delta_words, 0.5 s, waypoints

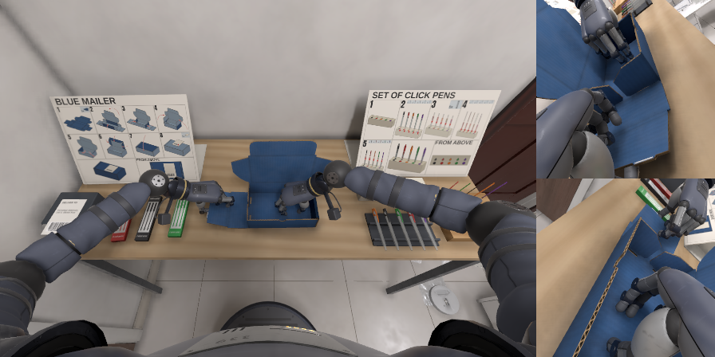R 77 654 342, 0 100 6, -100 0 0, 31, tips 15 21 124, 23 67 125, 6 68 125, -10 41 61, -21 40 56. L -159 653 347, 19 98 4, -96 20 -19, 30, tips 16 -15 107, 16 -78 108, 6 -44 74, -10 -40 66, -22 -39 60. Base. Head 0 54. Camera 671, 0 81 59, 100 0 0

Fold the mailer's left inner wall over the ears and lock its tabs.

R right 3 down 20 near 2 tipaway 0 close 15t500509499i500500501m500498499r500500500l500500500 L right 40 up 50 tipnear 2 tipleft 10 close 1t500500500i500500500m500500500r500500500l500500500 B500500500
